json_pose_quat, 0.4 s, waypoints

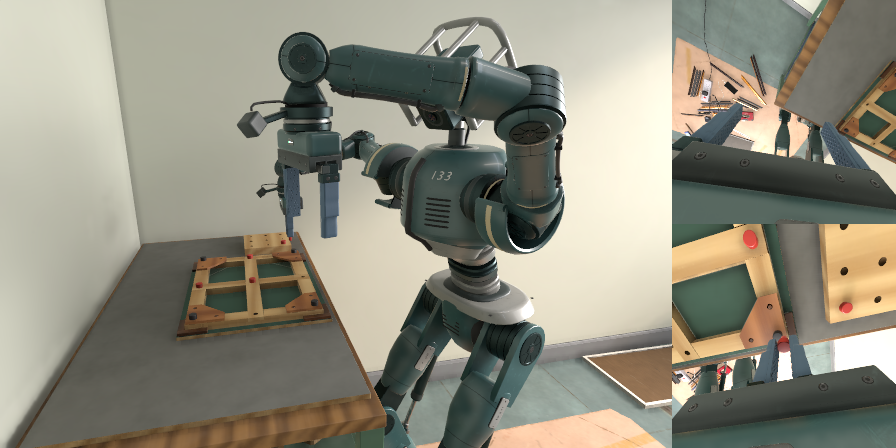R 262 -489 111, 0 0 -100, -26 -97 0, 16. L 511 234 367, 0 0 -100, 0 -100 0, 110. Base. Camera 752 777 529, -44 -85 -28, -88 47 -1
{"right": {"position": [0.262, -0.489, 0.111], "rotation": [0.001, 0.992, -0.130, -0.001], "gripper": 0.016}, "left": {"position": [0.511, 0.234, 0.367], "rotation": [0.000, -1.000, 0.000, -0.001], "gripper": 0.110}, "base": [0.000, 0.000, 0.000]}

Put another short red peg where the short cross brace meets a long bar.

{"right": {"position": [0.297, -0.331, 0.099], "rotation": [-0.001, 0.991, -0.130, -0.001], "gripper": 0.000}, "left": {"position": [0.511, 0.234, 0.366]}}
